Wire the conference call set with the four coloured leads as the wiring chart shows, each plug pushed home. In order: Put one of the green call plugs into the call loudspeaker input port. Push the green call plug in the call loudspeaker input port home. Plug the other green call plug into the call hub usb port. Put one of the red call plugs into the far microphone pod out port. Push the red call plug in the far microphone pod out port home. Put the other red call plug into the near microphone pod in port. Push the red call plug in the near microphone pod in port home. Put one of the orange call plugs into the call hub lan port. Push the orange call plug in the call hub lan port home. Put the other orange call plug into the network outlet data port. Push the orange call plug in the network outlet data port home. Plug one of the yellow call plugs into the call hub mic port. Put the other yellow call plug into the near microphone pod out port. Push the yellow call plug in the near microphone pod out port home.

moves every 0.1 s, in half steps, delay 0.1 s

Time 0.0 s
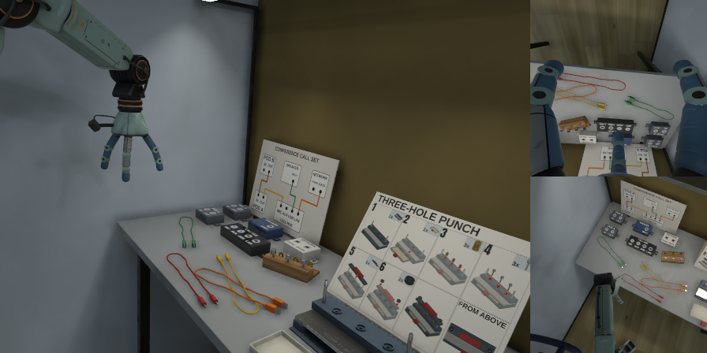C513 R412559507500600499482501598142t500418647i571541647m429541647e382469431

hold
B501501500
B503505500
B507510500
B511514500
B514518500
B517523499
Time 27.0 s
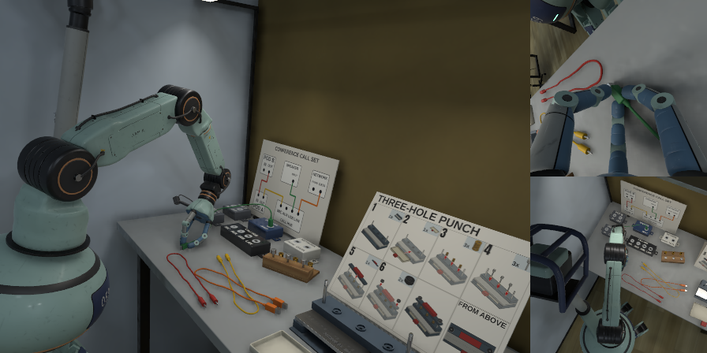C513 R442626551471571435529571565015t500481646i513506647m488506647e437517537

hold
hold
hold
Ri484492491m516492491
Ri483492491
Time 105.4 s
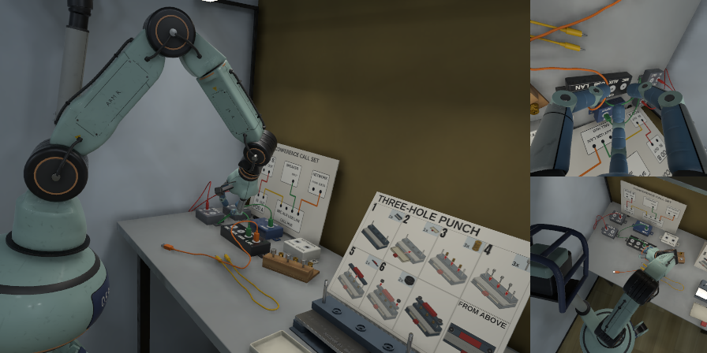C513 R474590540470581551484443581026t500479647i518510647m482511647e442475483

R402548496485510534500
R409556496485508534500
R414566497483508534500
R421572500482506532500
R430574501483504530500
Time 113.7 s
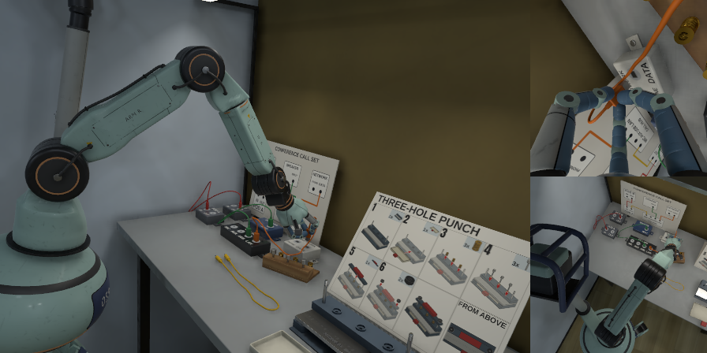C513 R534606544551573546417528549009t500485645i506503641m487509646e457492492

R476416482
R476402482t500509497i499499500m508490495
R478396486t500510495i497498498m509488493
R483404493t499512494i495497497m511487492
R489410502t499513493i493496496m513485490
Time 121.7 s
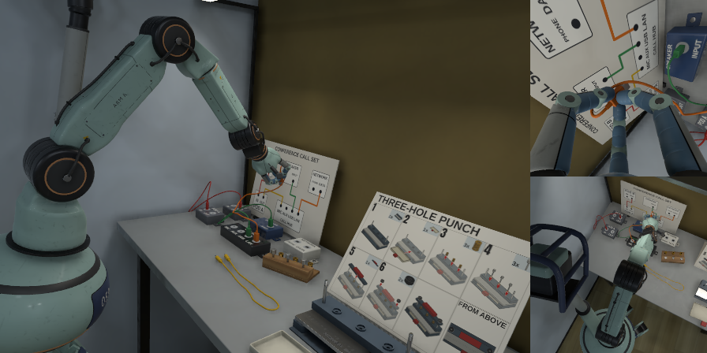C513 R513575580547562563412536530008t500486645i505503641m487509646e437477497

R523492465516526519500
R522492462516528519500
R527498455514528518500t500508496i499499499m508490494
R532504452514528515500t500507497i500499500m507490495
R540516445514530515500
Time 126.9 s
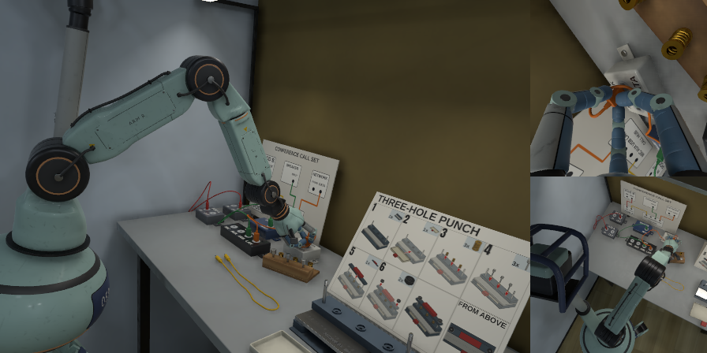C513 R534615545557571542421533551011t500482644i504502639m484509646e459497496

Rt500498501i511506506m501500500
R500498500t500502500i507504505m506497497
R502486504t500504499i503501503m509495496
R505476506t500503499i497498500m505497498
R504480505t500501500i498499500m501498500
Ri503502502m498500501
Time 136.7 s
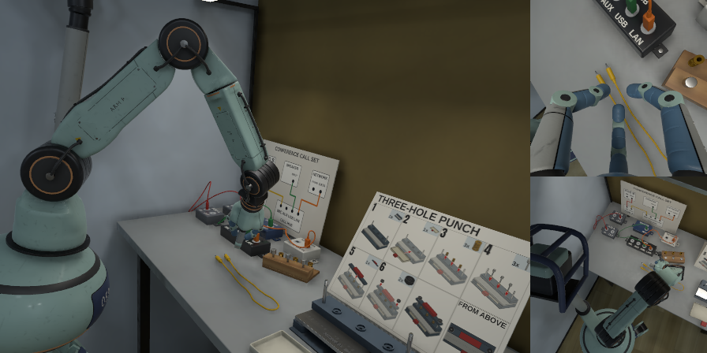C513 R484607522481583553573548451026t500479647i518510646m482510647e451481477

R490522497505526528500
R491524499503526527500
R492526501503526527500
R493528503505524528500
R496528505504518522500
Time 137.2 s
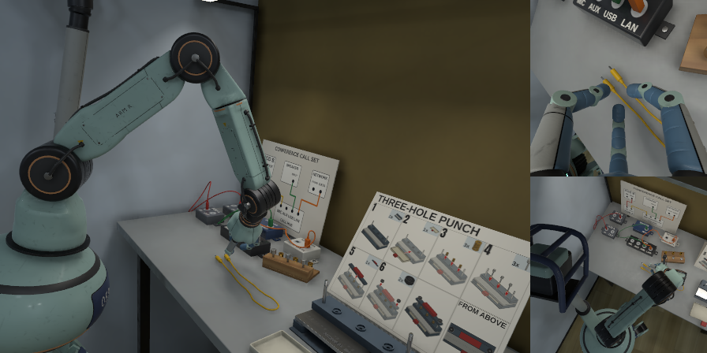C513 R481613521475575561544565438026t500479647i518510646m482510647e458488476

R498524506503512517500
R498514503501508508500
hold
hold
hold
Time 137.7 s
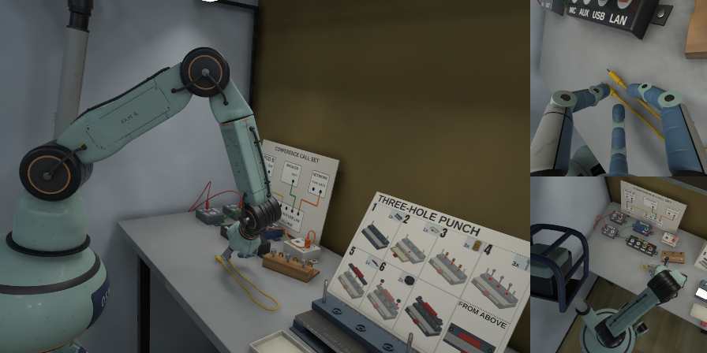C513 R481618522472571565528571435026t500479647i518510646m482510647e463494476

R497502510
R495504521
R493506527
R491506530
R491508533
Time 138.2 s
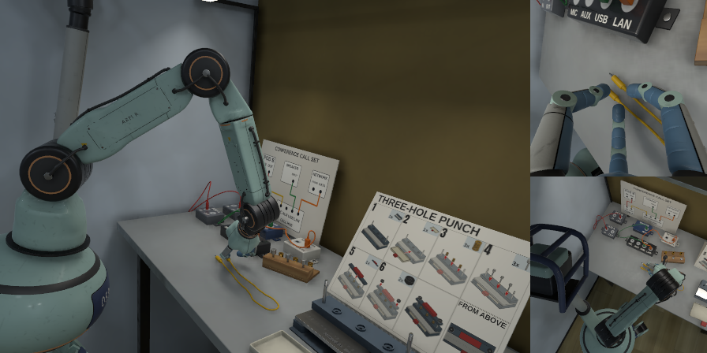C513 R480618526472571565528571435026t500479647i518510646m482510647e463495478

R489512532
R494522523
R495530514
R498526506
R499520502
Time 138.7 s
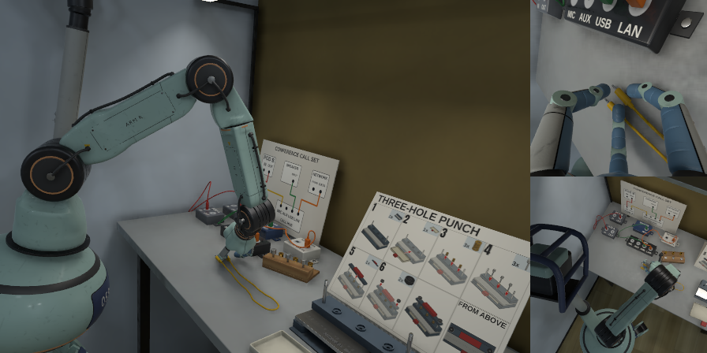C513 R478623533472571565528571435026t500479647i518510646m482510647e465498483

hold
hold
Rm498504501
Ri500501501
R500504503t500506500i495499501m504500501
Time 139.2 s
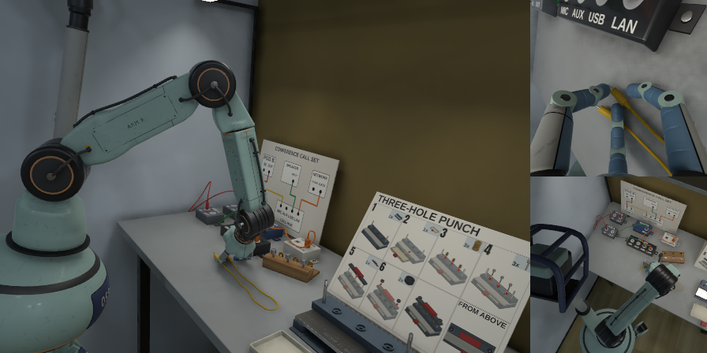C513 R477625533472571565528571435024t500479647i518510646m483508646e466500483

Rt500504500i498500500m501502500
R499506502t500508497i491496496m509497496
R499508502t500514493i483491490m517492490
Rt500517491i478488487m521489488
Ri481490488
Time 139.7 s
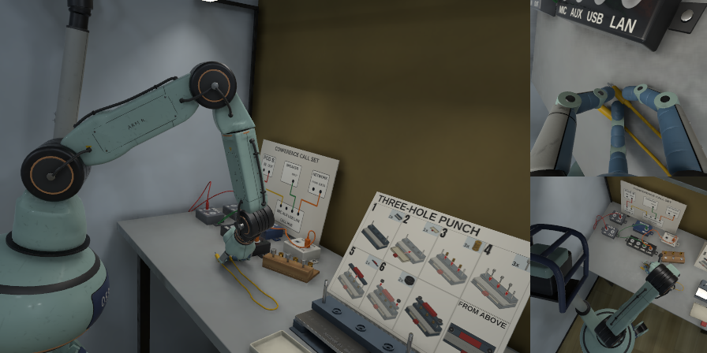C513 R477626533472571565528571435008t500488644i512506644m490504643e466501484

Rt500505498i485495492m515495492
Rm516495491
R500502500500498500500t500505497i485497492
Rm516494490
R500502500500500500500t500506496i483497491m517493489
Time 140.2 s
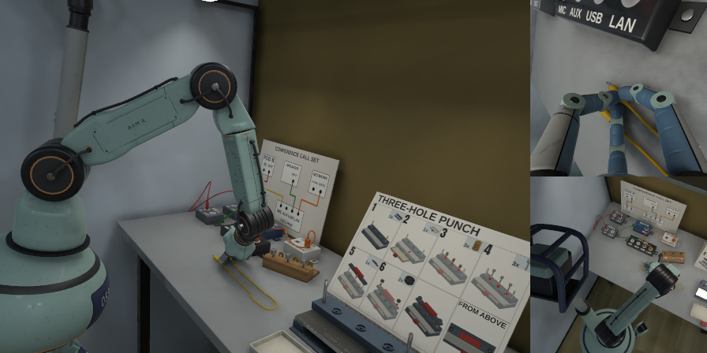C513 R477627533472571565528571435002t500493642i510502643m490502643e466501484

R500500500t500507496i483496490m518493488
R500498500
R500494500i483497490
R500488500501500498500
R498484499
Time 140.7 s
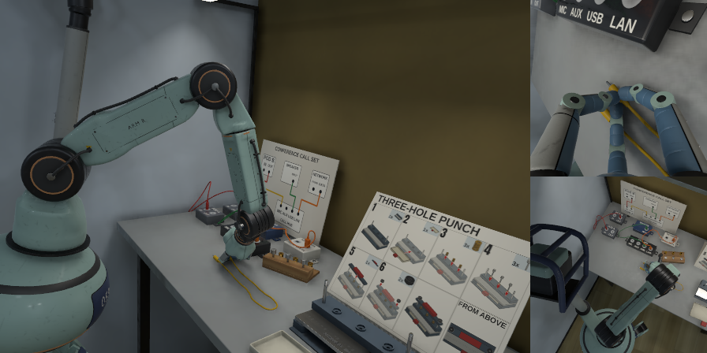C513 R477626533472571565528571435002t500494642i510502643m490502643e466500484

R496476502500500497500
R488470503500498497500
R466466510502494501500m518492488
R444464516500490503500i483497491
R429470523496484505500
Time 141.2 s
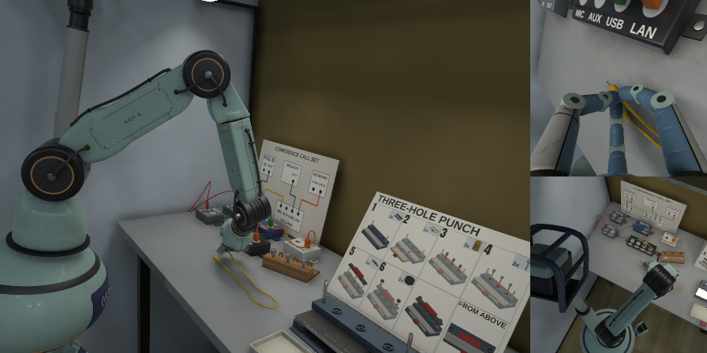C513 R474619534472571565530571436002t500494642i510502643m490502643e462494483

R421476527494476508500
R430482526490470507500i483498491
R442486522487468505500
R454488523484466501500
R458488524483466500500
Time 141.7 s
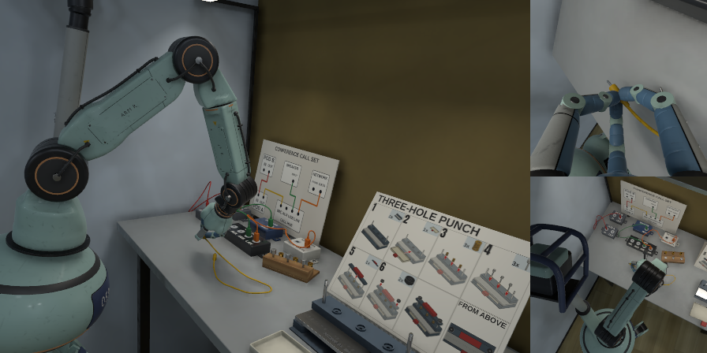C513 R453613541454574549543567439002t500494641i510503643m490502643e452487493

R461490526482466497500
R464492526485466494500m519492487
R466492527484466491500
R470492528484468488500
R472492529485470487500
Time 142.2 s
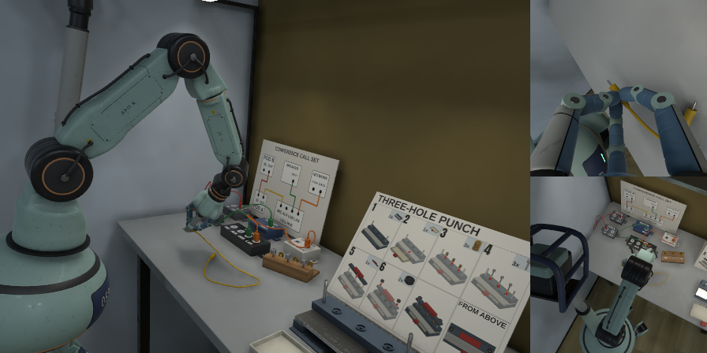C513 R443610547447583520565554447001t500494641i510503643m490501643e444485503

R472494532483470486500
R474494533486472482500
R475494531487472481500
R477494532488472479500
R480496535488472476500
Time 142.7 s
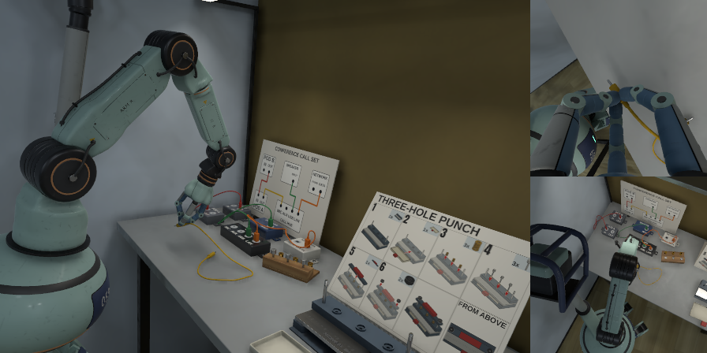C513 R437609554460591494585535462001t500494641i510503643m490501643e434484512

R486496537489476475500
R492496539490478473500
R500496537492480470500
R509496536493482468500m520493487
R518496533495484467500i484497492
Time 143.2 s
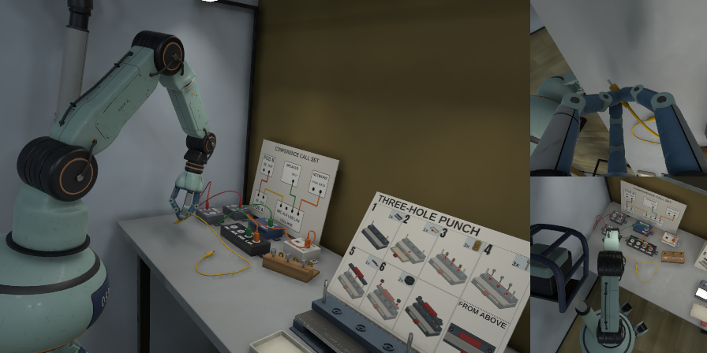C513 R435608563484597480597512479001t500494641i510503643m490501643e426484519

R526498529496488465500
R531498525497490463500
R534498522498490464500
R538498520500490463500
R540500516501492461500m520493486
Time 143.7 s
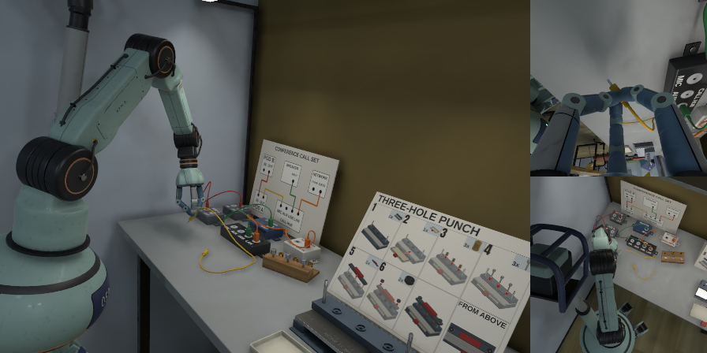C513 R445607571522595476597476492001t500494641i510503644m490501643e419487526

R543502516502492462500
R547502517504492464500
R552502517507492463500
R556504518510492463500
R562506520511492464500
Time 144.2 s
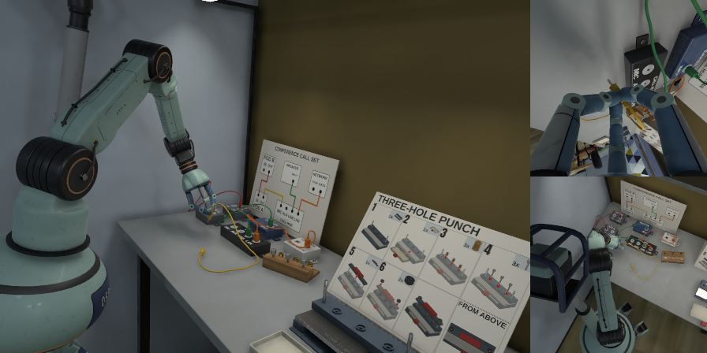C513 R457607576551584482585447496001t500494641i510504644m490501643e417490530

R568508519512492467500
R558508515511496474500
R542506510509498484500
R524504505506500492500
Rt500507496i482491488m519494489
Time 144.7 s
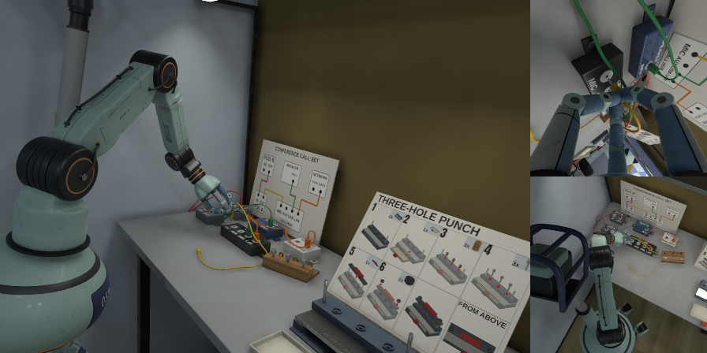C513 R474609581572569493569428494001t500495641i510504644m490501643e421496534

R501500498
hold
hold
Rt500508496m519494488
hold
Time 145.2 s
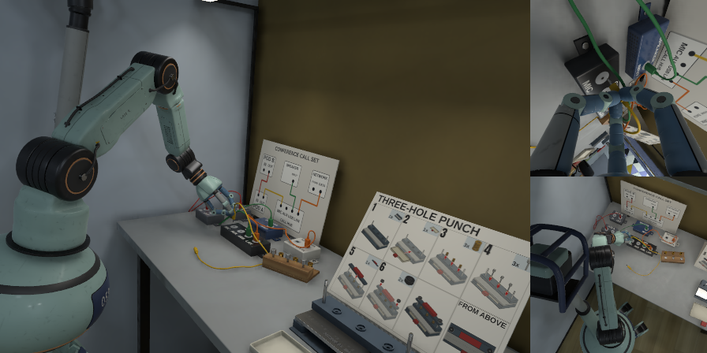C513 R474609581572569493568427493001t500494642i510503644m490501644e421496534

hold
hold
Rm520493488
hold
Ri481492488
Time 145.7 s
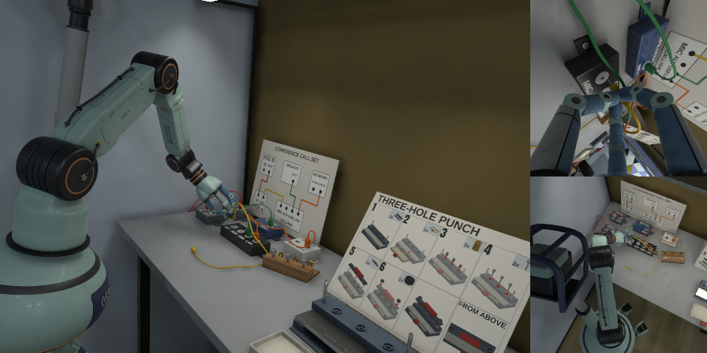C513 R474609581572569493568427493001t500495642i510503644m490501644e421496534

Rt500508495
hold
Rt500509495
hold
hold
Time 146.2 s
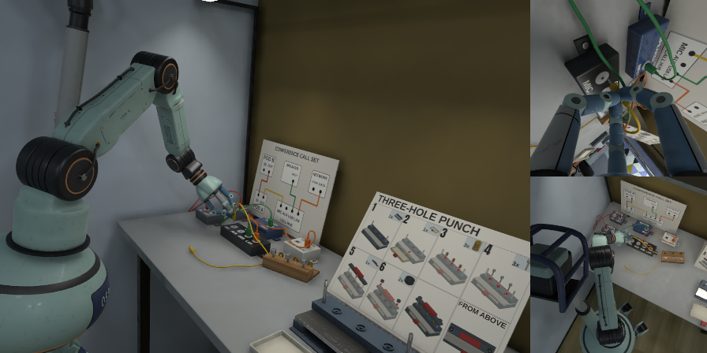C513 R474609581572569493568427493001t500495642i510503644m490501644e421496534

hold
hold
hold
hold
hold
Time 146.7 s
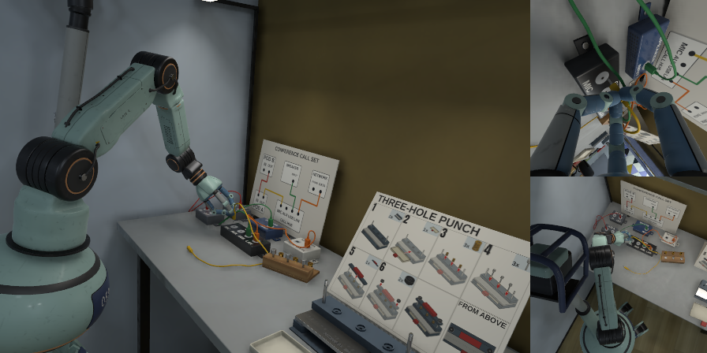C513 R474609581572569493568427493001t500495642i510503644m490501644e421496534

hold
hold
hold
hold
hold
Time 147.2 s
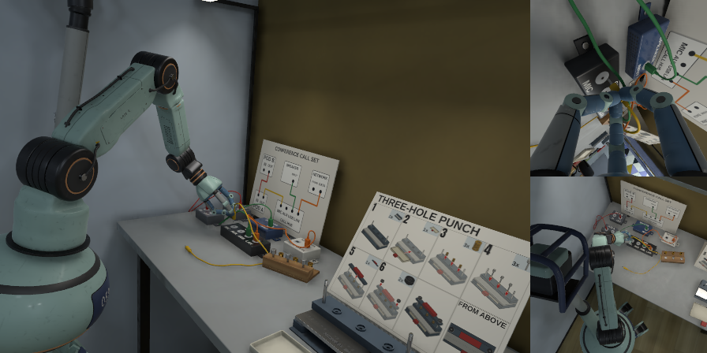C513 R474609581572569493568427493001t500495642i510503644m490501644e421496534

hold
hold
hold
hold
hold
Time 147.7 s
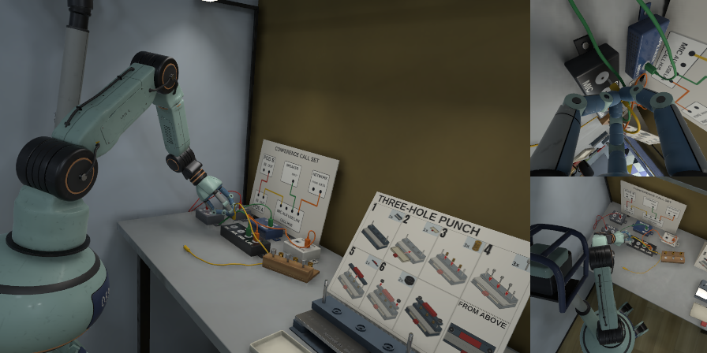C513 R474609581572569493568427493001t500495642i510503644m490501644e421496534

hold
hold
hold
R500502500494500501500
R500506500490500500500
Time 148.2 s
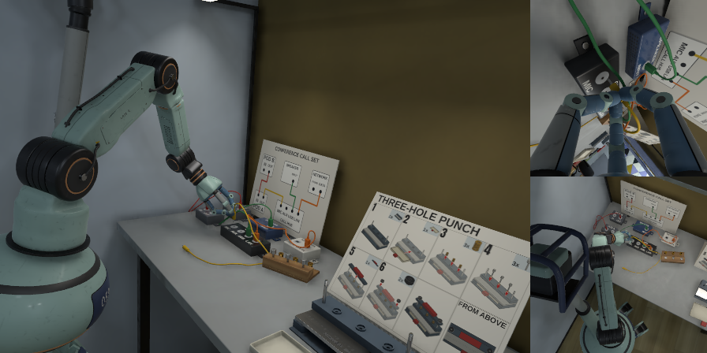C513 R474609581572569493568427493001t500495642i510503644m490501644e421496534

R500508500487500501500
R500508500487500501500
R500506500488500499500
R499506502488500499500
hold
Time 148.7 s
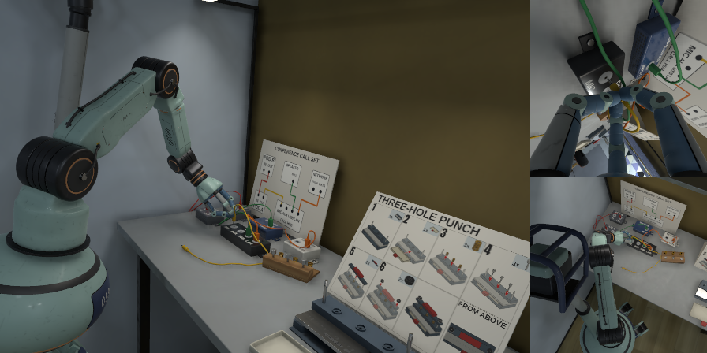C513 R474610581572568486569427501001t500495642i510503644m490501644e421500537

hold
hold
R502504497
R506510495
R505512496
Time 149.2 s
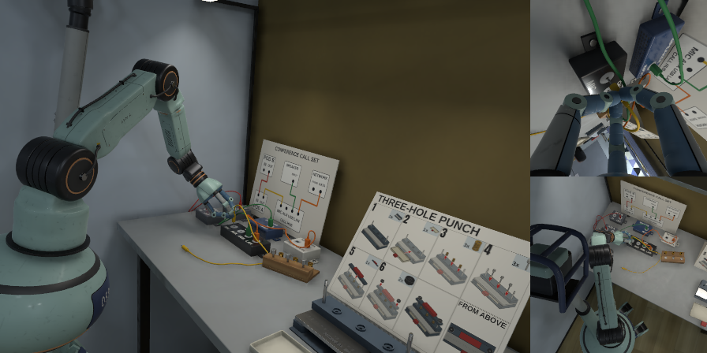C513 R474611581572567484568427503001t500495642i510503644m490501644e421501537

R500510500
hold
hold
hold
R503510500
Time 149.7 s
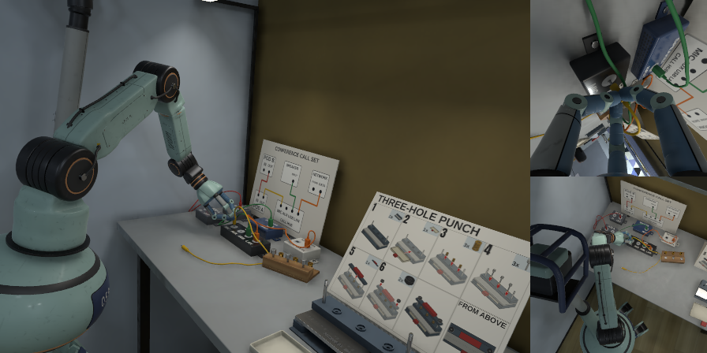C513 R475613581572567484568427503001t500495642i510503644m490501644e421502538

R504514498
R503512500
hold
hold
R500502500
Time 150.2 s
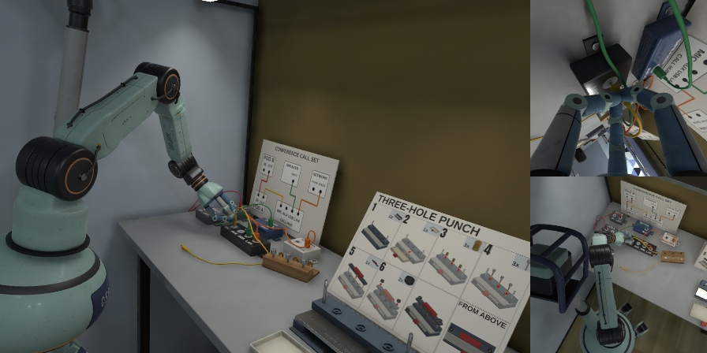C513 R475614580573567484568427503000t500496642i509504644m490502644e421503538

R500498500t500503498i486493492m515495491
Rt500495502i496499498m504501498
Rt500489504i504504502m497506502
Rt500490504i505505502m495507502
Ri505506503m495508503
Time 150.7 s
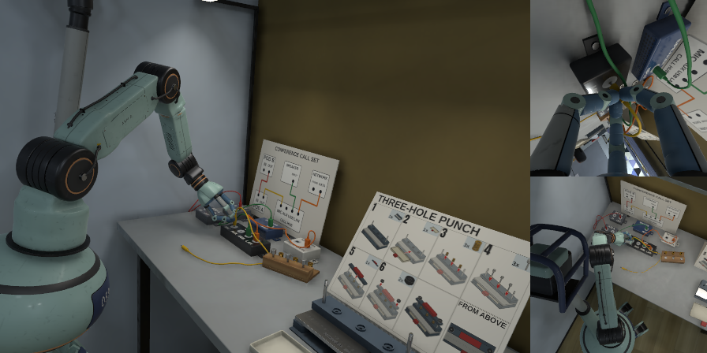C513 R475614581572567484568427503007t500488645i511505645m489503645e421503538

Ri504505502m496506502
R504494498499500504500i501502501m499503501
R511484495502500511500i500499500m501500500
R511484495502500511500
R505492496501500506500m501498499
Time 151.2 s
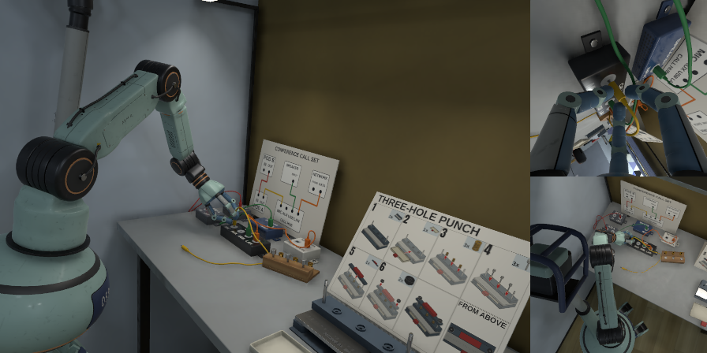C513 R476612580569571484572430502018t500484647i515509647m485509647e423500535

hold
Ri499500500m500499500
Rt500502500i498499500m501500500
R499500502t500505500i495497500m504498500
R498500503t500501500i495497500
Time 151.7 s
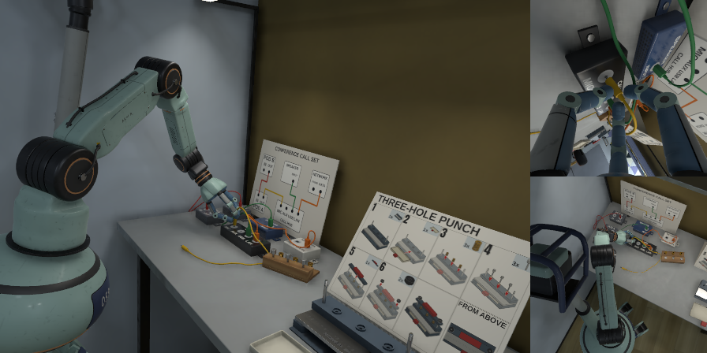C513 R476611580568572484573432502016t500484647i514508647m486508647e423500535

Ri495497500m504497500
Rt500505498i494497497m504497498
R497502500t500508497i492495495m506496496
R493504503t500509496i491495494m508496495
R493504503t500508496i491494494m508496495
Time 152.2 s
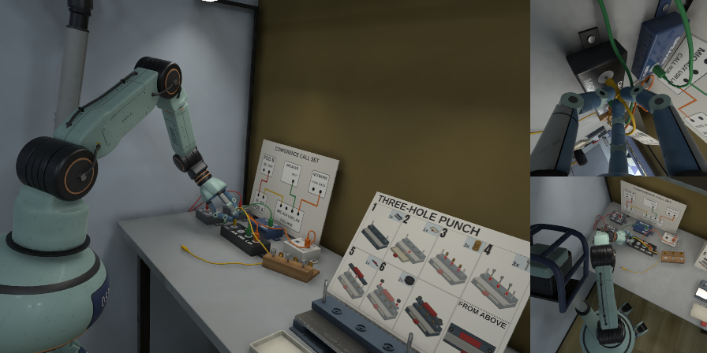C513 R476611580568572484573432502008t500487646i510506647m490505646e423500535

Rt500508496i490494494m509495495
Rt500508496i489493493m510495494
Rt500508497i488492493m511494494
Rt500509496i487492492m512494493
R500504500t500510495i486491491m513493492
R502506501i485490490m514493492
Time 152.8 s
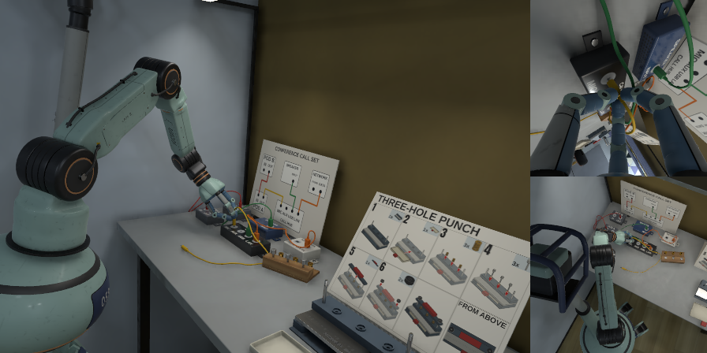C513 R475612580568572484573431502005t500490645i509506646m491505645e422500536

R502510501t500510494i484489489m515492491
R500512500t500511494i483488488m516492490
R500512500
R501514498t500511494i482486487m518491489
R501516498t500511494i481485486m519490488
